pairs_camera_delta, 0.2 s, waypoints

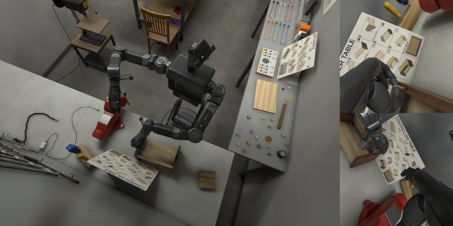R -350 -76 1185, -16 41 90, 7 91 -40, 96, tips 15 -31 112, 21 124 112, 4 124 114, -12 124 110, -29 120 89. L -228 237 1252, 4 63 78, 88 -39 27, 0, tips 18 -37 106, 19 -53 108, 6 -44 63, -10 -42 56, -22 -41 51. Base. Camera 1380, -1 -41 -91

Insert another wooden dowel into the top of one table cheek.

R: position x=+1 y=+0 z=+0 rotation rx=+0.2 ry=-0.2 rz=-0.1 thumb thumb_x=+0 thumb_y=+0 thumb_z=-1 index index_x=+0 index_y=+0 index_z=+0 middle middle_x=+0 middle_y=+0 middle_z=+0 ring ring_x=+0 ring_y=+0 ring_z=+0 little little_x=+0 little_y=+0 little_z=+0 | L: position x=+1 y=+2 z=+7 rotation rx=-0.4 ry=+0.3 rz=-0.1 thumb thumb_x=+0 thumb_y=-6 thumb_z=-3 index index_x=+1 index_y=+5 index_z=-3 middle middle_x=+0 middle_y=+0 middle_z=+1 ring ring_x=+0 ring_y=+0 ring_z=+0 little little_x=+0 little_y=+0 little_z=+0 | base forward=+0 left=+0 turn_left=+0.0
